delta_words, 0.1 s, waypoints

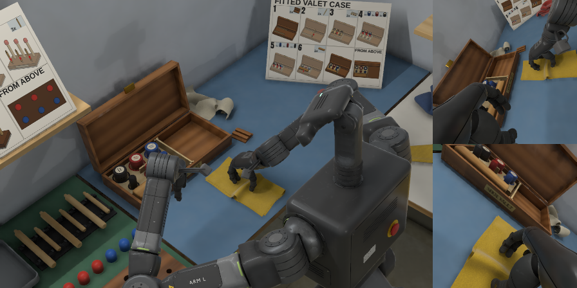R 13 1480 1367, -1 100 1, -74 -1 67, 44, tips 15 14 124, 24 73 125, 6 73 125, -10 40 66, -22 39 60. L -162 1303 1184, 0 100 0, -5 0 -100, 33, tips 15 -23 125, 24 -70 125, 6 -71 125, -10 -40 66, -22 -39 60. Base. Camera 1496, -3 69 72, 100 5 0

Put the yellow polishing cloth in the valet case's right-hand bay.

R down 3 tipaway 0 close 9t500504500i500496500m500495500r500500500l500500500 L left 1 up 1 open 1t500500500i500500500m500499500r500500500l500500500 B500500500
